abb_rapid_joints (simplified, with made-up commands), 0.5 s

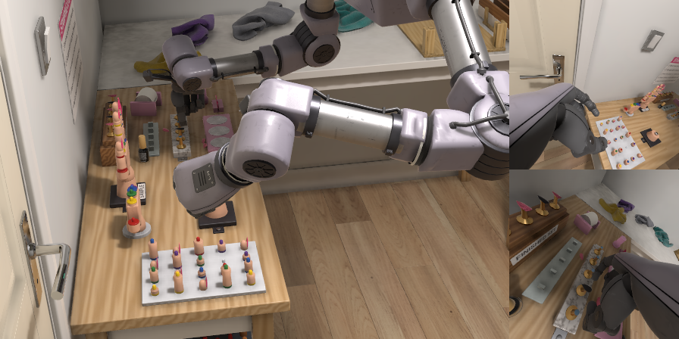R joints -9 19 99 -8 -99 106, 328 -455 62, 4 16 -99, -26 -95 -17, 23, tips 15 24 108, 24 80 115, 5 44 74, -11 40 66, -27 38 59. L joints 3 58 114 95 -67 23, 441 312 310, -29 -67 -69, -96 25 16, 24, tips 15 -20 125, 23 -73 125, 5 -43 74, -11 -40 66, -27 -38 59. Torso joints 616. Base. Camera 676 1431 949, -24 -85 -47, -96 29 -5
T_ROB_R: MoveAbsJ [-8.6,18.7,99.2,-7.7,-98.7,106.4], v10, fine, tool0;
T_ROB_R: g_MoveTo 23.2;
T_ROB_R: Set_thumb [15.2,23.8,108.1];
T_ROB_R: Set_index [23.8,80.4,115.2];
T_ROB_R: Set_middle [5.0,43.6,74.0];
T_ROB_R: Set_ring [-11.3,40.4,65.9];
T_ROB_R: Set_little [-27.1,37.8,59.5];
T_ROB_L: MoveAbsJ [2.6,58.3,113.9,95.4,-67.3,23.1], v10, fine, tool0;
T_ROB_L: g_MoveTo 23.5;
T_ROB_L: Set_thumb [14.8,-19.6,124.8];
T_ROB_L: Set_index [22.8,-72.7,125.2];
T_ROB_L: Set_middle [5.0,-43.4,74.4];
T_ROB_L: Set_ring [-11.3,-40.4,66.0];
T_ROB_L: Set_little [-27.1,-38.0,59.5];
Set_torso [616.0];
Set_base [0.0,0.0,0.0];

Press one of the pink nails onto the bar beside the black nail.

T_ROB_R: MoveAbsJ [-31.1,43.6,111.4,25.6,-71.9,73.9], v300, fine, tool0;
T_ROB_R: g_MoveTo 46.1;
T_ROB_R: Set_thumb [15.1,2.7,124.2];
T_ROB_R: Set_index [24.0,88.3,125.6];
T_ROB_R: Set_middle [5.0,43.6,74.1];
T_ROB_R: Set_ring [-11.4,40.4,66.0];
T_ROB_R: Set_little [-27.1,37.8,59.7];
T_ROB_L: MoveAbsJ [2.7,58.2,113.7,95.4,-67.4,23.0], v10, fine, tool0;
T_ROB_L: g_MoveTo 23.4;
T_ROB_L: Set_thumb [14.5,-19.4,124.4];
T_ROB_L: Set_index [22.6,-72.7,125.2];
T_ROB_L: Set_middle [5.0,-43.4,73.8];
T_ROB_L: Set_ring [-11.3,-40.2,65.6];
T_ROB_L: Set_little [-26.9,-38.0,59.5];
Set_base [0.0,-0.1,0.0];
